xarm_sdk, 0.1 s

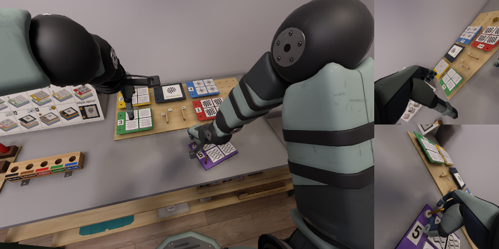R 465 -119 827, -1 0 -100, 96 29 -1, 19, tips 14 18 91, 13 63 92, 6 37 62, -8 34 55. L 476 61 1069, 0 0 -100, -100 0 0, 81, tips 13 10 103, 18 -89 104, 3 -89 105, -11 -90 102. Base. Camera 130 -16 1373, 62 -13 -77, -21 -98 0
right.set_servo_cartesian([464.9, -119.3, 827.5, -179.4, 0.0, 107.1])
right.set_gripper_position(202)
right.move_thumb(13.8, 18.0, 90.6)
right.move_index(13.4, 62.9, 92.0)
right.move_middle(5.6, 36.6, 61.9)
right.move_ring(-8.4, 33.8, 55.4)
left.set_servo_cartesian([476.2, 60.8, 1069.0, 179.8, 0.1, -90.0])
left.set_gripper_position(850)
left.move_thumb(12.6, 10.3, 103.3)
left.move_index(17.8, -89.0, 104.3)
left.move_middle(3.4, -89.5, 105.3)
left.move_ring(-10.6, -90.1, 102.1)
base.move(0.0, 0.0, 0.0)

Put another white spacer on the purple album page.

right.set_servo_cartesian([467.6, -119.8, 865.0, -179.4, -0.1, 107.6])
right.move_thumb(13.9, 17.6, 90.6)
right.move_index(12.5, 62.1, 91.8)
right.move_middle(5.6, 36.6, 61.5)
right.move_ring(-8.4, 33.8, 55.6)
left.set_servo_cartesian([475.2, 60.9, 1069.5, 180.0, 0.0, -90.0])
